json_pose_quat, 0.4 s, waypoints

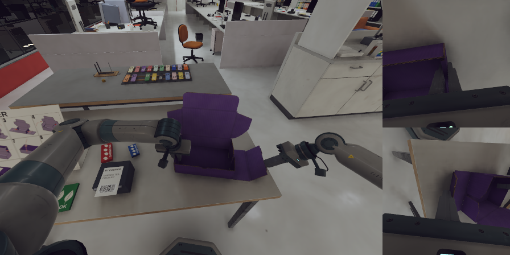R 500 -256 811, 4 62 -78, -2 78 62, 0. L 492 118 821, 27 1 -96, 0 100 1, 9. Base. Head 7 44. Camera 133 8 1383, 71 9 -70, 12 -99 0
{"right": {"position": [0.500, -0.256, 0.811], "rotation": [0.021, -0.005, 0.944, 0.328], "gripper": 0.000}, "left": {"position": [0.492, 0.118, 0.821], "rotation": [0.136, 0.000, 0.991, 0.006], "gripper": 0.009}, "base": [0.000, 0.000, 0.000], "head": [0.124, 0.776]}

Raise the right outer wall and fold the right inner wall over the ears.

{"right": {"position": [0.497, -0.239, 0.822], "rotation": [0.048, -0.015, 0.950, 0.309]}, "left": {"position": [0.493, 0.114, 0.820], "rotation": [0.137, 0.002, 0.991, -0.001], "gripper": 0.004}, "base": [0.000, 0.000, 0.001]}
